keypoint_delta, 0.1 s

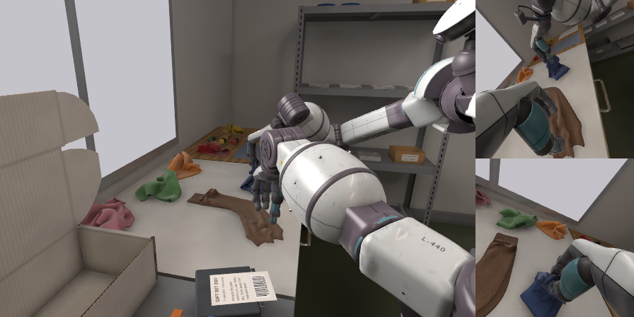R 79 372 1051, -3 100 0, -74 -2 68, 0, tips 21 48 152, 31 67 155, 5 68 154. L 89 398 752, 0 100 2, 28 2 -96, 55, tips 21 -20 153, 30 -95 155, 6 -96 154. Base. Camera 1273, 0 31 95, 100 -1 0

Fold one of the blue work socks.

R513512486493500505494499506t504524490i498483493m501493497 L500500500501500496499500504t500500500i500500500m500500500 B500500500
